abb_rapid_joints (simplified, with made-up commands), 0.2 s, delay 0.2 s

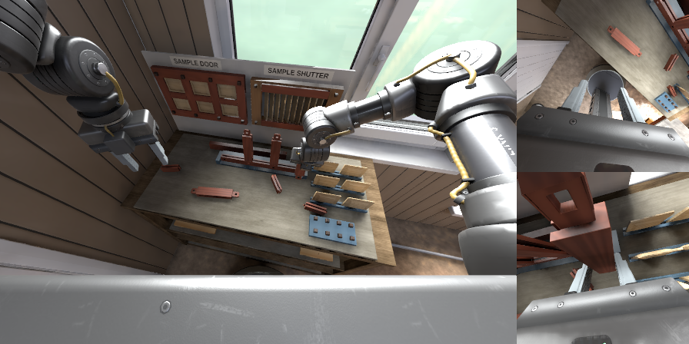R joints 99 17 -125 108 -62 -30 12, 566 -181 157, 47 -10 -88, -21 -98 0, 40. L joints 136 41 -113 137 -71 29 21, 380 260 389, 0 0 -100, 29 -96 0, 56. Torso joints 762. Base. Head 0 54. Camera 123 0 707, 58 0 -81, 0 -100 0
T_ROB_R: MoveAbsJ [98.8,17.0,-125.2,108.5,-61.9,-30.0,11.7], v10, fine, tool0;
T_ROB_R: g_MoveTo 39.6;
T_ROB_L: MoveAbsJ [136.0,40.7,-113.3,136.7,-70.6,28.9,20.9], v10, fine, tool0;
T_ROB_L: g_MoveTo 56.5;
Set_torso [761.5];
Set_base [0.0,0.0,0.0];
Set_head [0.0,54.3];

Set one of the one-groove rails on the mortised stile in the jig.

T_ROB_R: MoveAbsJ [95.7,15.5,-127.1,107.1,-64.8,-47.4,15.1], v100, fine, tool0;
T_ROB_R: g_MoveTo 29.6;
T_ROB_L: MoveAbsJ [135.8,40.7,-113.4,136.8,-70.5,28.7,20.9], v10, fine, tool0;
Set_head [0.1,54.3];
